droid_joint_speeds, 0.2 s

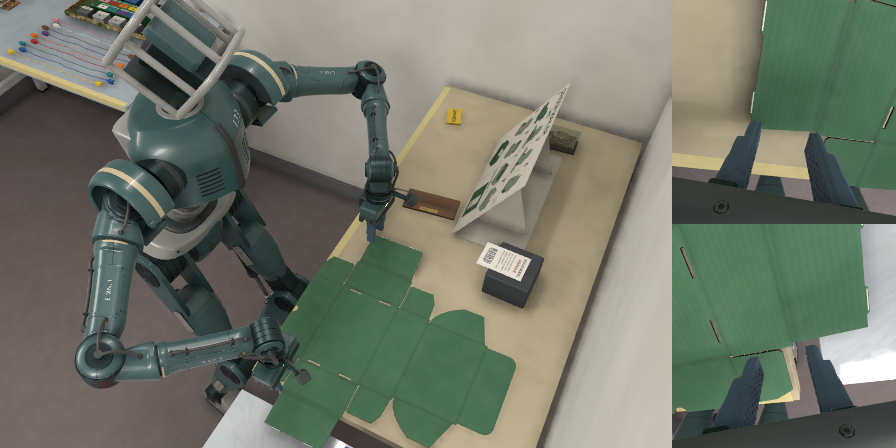R joints 62 61 -79 109 77 -77 45, 411 -257 74, 0 11 -99, 5 -99 -11, 40. L joints 60 55 -78 114 72 -79 60, 394 203 74, 1 -11 -99, 2 -99 11, 40. Torso joints 411. Base. Camera 879 -731 1361, -35 54 -77, 86 51 -4

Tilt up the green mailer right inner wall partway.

[0.14, -0.01, 0.12, -0.64, 0.22, -0.14, -0.71, 0.64, 0.12, -0.04, 0.11, -0.38, 0.20, -0.07, -0.31, 0.63, 0.000, 0.000, 0.000, 0.00]
